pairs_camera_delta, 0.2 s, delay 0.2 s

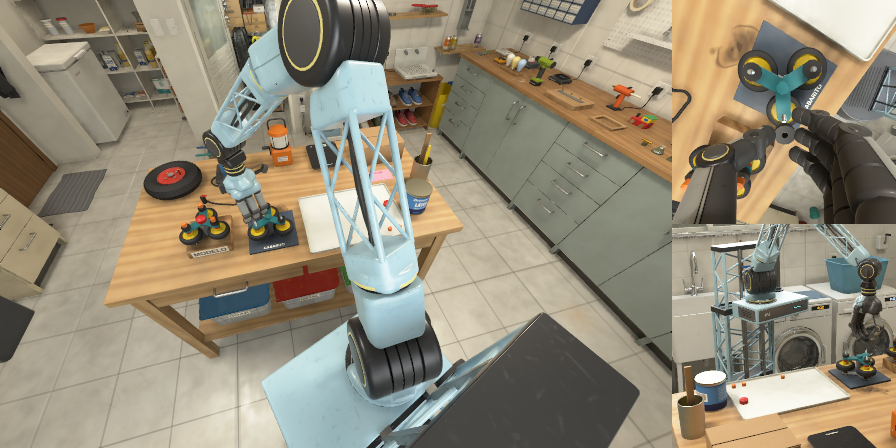R -300 -46 909, 0 65 76, 63 59 -50, 24, tips 0 -23 176, 30 18 178, 0 24 179, -30 19 177. Camera 1710, 0 -65 -76

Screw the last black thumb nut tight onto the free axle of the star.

position x=+0 y=+19 z=+23 rotation rx=+0.1 ry=+0.0 rz=+0.0 grip=-15 thumb thumb_x=+0 thumb_y=+3 thumb_z=-1 index index_x=+0 index_y=-1 index_z=-1 middle middle_x=+0 middle_y=-8 middle_z=-2 ring ring_x=+0 ring_y=+0 ring_z=+0
